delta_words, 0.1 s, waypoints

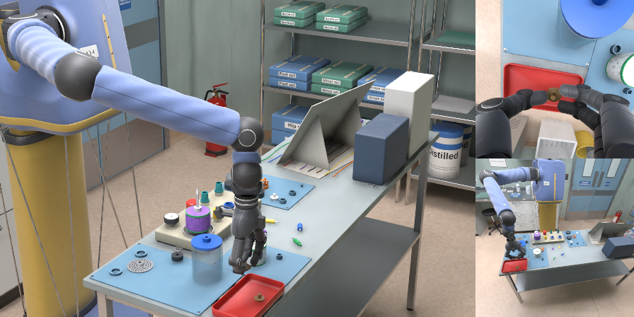R 19 1003 1703, 0 100 1, 40 -1 92, 16, tips 0 -23 160, 15 16 160, -15 16 160. Base. Camera 1052, 0 38 92, 100 0 0

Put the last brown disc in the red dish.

R right 1 down 26 near 10 tipnear 1 cw 4 close 15t500505497i500496498m500498500 B500499500
